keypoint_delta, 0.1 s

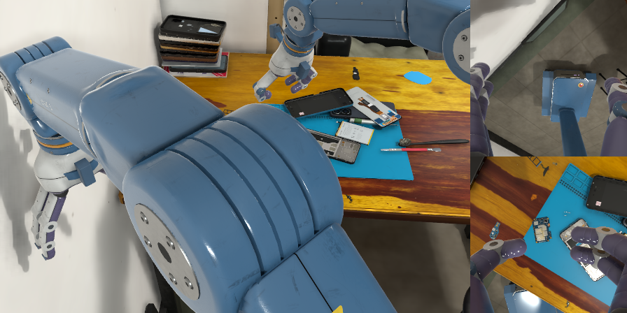R 87 616 807, -16 95 27, 85 0 52, 45, tips 0 -32 130, 12 30 130, -12 30 130. L -204 521 404, 0 100 0, 76 0 65, 126, tips 0 75 145, 12 -74 147, -12 -74 147. Camera 1533, -1 71 71, 100 1 0

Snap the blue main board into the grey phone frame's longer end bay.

R485503491509506496511497508t500499501i500500500m500500500 L500500500500500500500500500
